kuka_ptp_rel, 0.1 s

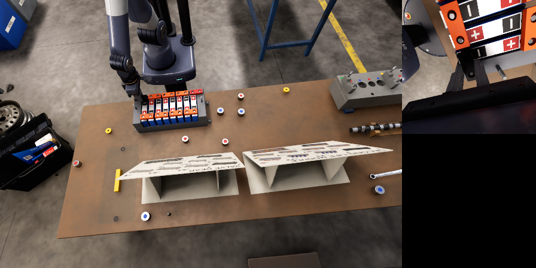R joints 22 20 126 -1 34 -112, 300 -100 967, 0 -1 -100, 100 1 0, 23. Torso joints 578. Base. Camera 925 194 1756, -44 -2 -90, 8 99 -7

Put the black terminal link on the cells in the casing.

PTP_REL {A1 0.06, A2 0.05, A3 0.01, A4 -0.02, A5 -0.06, A6 -0.04}
GRIP(42.1)
